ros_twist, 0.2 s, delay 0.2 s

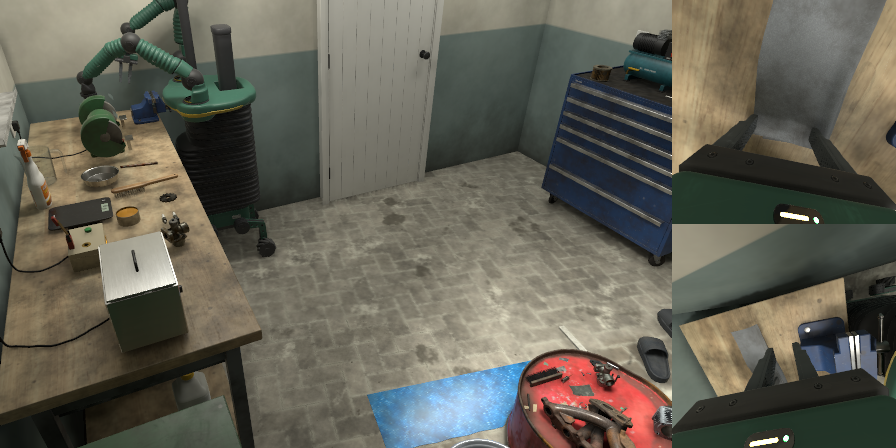R 376 -163 817, 27 6 -96, -96 -2 -27, 30. L 545 51 642, -3 5 -100, -98 -19 2, 88. Base. Camera 348 2728 1621, -32 -77 -55, -92 39 0

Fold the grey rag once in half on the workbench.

right_twist: {linear: {x: 0.000, y: 0.000, z: 0.000}, angular: {x: 0.00, y: 0.00, z: 0.00}}
right_gripper: {position: 0.030}
left_twist: {linear: {x: 0.000, y: 0.000, z: -0.018}, angular: {x: 0.00, y: 0.00, z: 0.00}}
left_gripper: {position: 0.088}
cmd_vel: {linear: {x: 0.000, y: 0.000}, angular: {z: 0.00}}
